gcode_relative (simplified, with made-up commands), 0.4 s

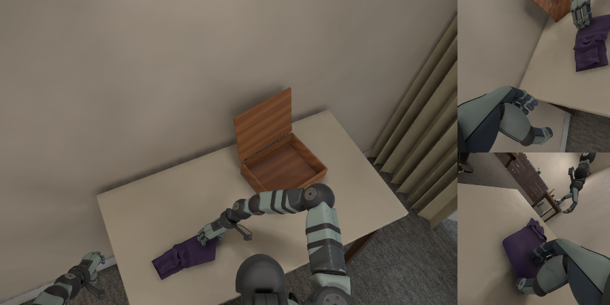R 449 -4 25, -1 13 -99, -6 99 13, 40, tips 13 13 104, 17 66 105, 3 66 105, -11 66 103. L 413 380 122, 1 1 -100, -92 39 -1, 45, tips 13 -10 104, 17 -68 105, 4 -68 105, -11 -68 102. Base. Camera -43 107 1375, 52 -17 -83, -27 -96 3

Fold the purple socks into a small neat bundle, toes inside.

T1 G91 G1 X-4.2 Y-0.3 Z-12.6 A-0.1 B0.1 C-1.1 S40.4
T1 M100 (index) 0.0 -1.0 0.0
T2 G91 G1 X-0.3 Y0.0 Z0.2
